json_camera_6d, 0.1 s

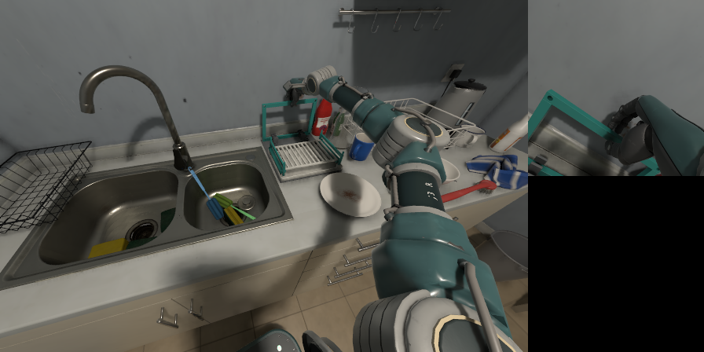R 118 -323 761, -12 34 93, -24 -92 31, 16, tips 15 31 125, 24 62 126, 7 63 126, -10 41 66, -21 39 60. Base. Head -25 44. Camera 1348, 0 -72 -70
{"arm": {"position": [0.118, -0.323, 0.761], "rotation": [-0.964, 0.188, -0.189, -0.240, -0.920, 0.308], "gripper": 0.016, "thumb": [0.015, 0.031, 0.125], "index": [0.024, 0.062, 0.126], "middle": [0.007, 0.063, 0.126], "ring": [-0.010, 0.041, 0.066], "little": [-0.021, 0.039, 0.060]}, "base": [0.000, 0.000, 0.000], "head": [-0.437, 0.767]}

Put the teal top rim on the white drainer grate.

{"arm": {"position": [0.117, -0.321, 0.764], "rotation": [-0.964, 0.188, -0.189, -0.240, -0.921, 0.308], "gripper": 0.007, "thumb": [0.015, 0.037, 0.125], "index": [0.024, 0.056, 0.126], "middle": [0.007, 0.058, 0.125], "ring": [-0.010, 0.040, 0.065], "little": [-0.021, 0.039, 0.060]}, "base": [0.000, 0.000, 0.000], "head": [-0.437, 0.767]}
